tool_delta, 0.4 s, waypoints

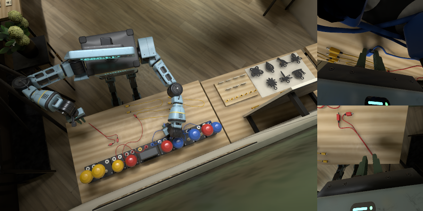R -479 1206 321, 10 98 -16, -85 1 -52, 16. L 116 1392 343, -30 84 44, -83 0 -56, 21. Base. Camera 2208, 4 94 35, 100 -5 0

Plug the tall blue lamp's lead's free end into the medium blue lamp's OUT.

R500500499499500500500 L497501495501500500479 B500500500
